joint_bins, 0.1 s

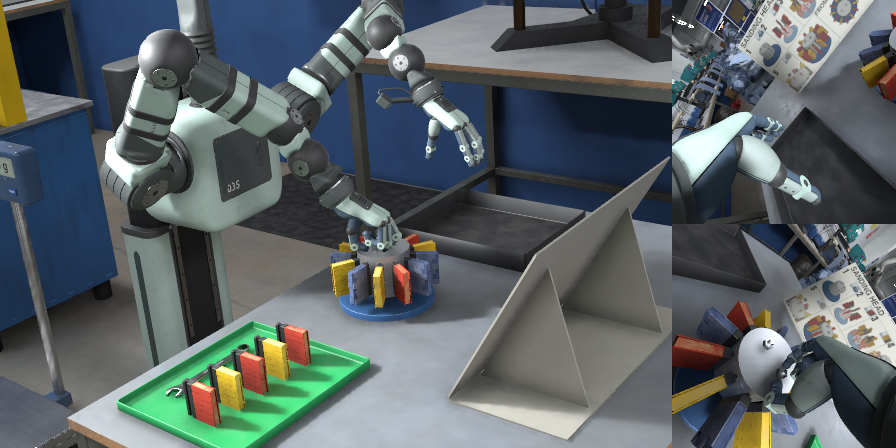R joints 146 12 42 124 29 7 -9, 457 -39 101, 1 0 -100, 92 39 1, 11, tips 14 23 90, 15 56 91, 6 36 62, -8 34 55. L joints 158 53 49 129 66 -4 -21, 441 242 184, 0 1 -100, -100 4 0, 81, tips 13 10 103, 18 -89 104, 3 -89 105, -11 -90 102. Torso joints 597. Base. Camera 1416 -1276 784, -60 71 -37, 79 61 -9

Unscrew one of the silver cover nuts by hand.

130 108 135 121 150 114 178 44 128 128 128 128 128 128 128 128 128 128 128 128 128 128 128 128 128 128 128 255 128 128 128 128 128 128 128 128 128 128 128 128 128 128 128 128
